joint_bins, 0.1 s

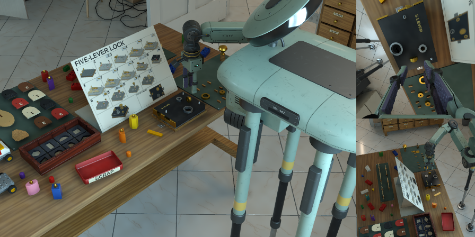R joints 83 109 -71 128 -63 92 -23, 560 -81 915, 0 0 -100, 95 -32 0, 39. Torso joints 581. Base. Camera -488 1015 1960, 56 -54 -63, -70 -71 0

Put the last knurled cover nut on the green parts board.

129 130 127 129 129 125 162 104 127 128 128 128
